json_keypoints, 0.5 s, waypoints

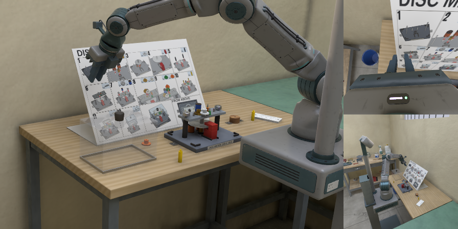R 578 480 217, 51 7 -86, 14 -99 0, 19. Base. Camera -815 1323 631, 73 -61 -31, -63 -78 5
{"arm": {"points": [516.4, 471.7, 320.1, 574.8, 499.5, 217.1, 580.3, 460.5, 217.2]}, "base": [0.0, 0.0, 0.000]}

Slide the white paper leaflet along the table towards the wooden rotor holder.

{"arm": {"points": [531.3, 545.1, 297.4, 600.1, 562.3, 199.1, 600.3, 528.9, 199.1]}}
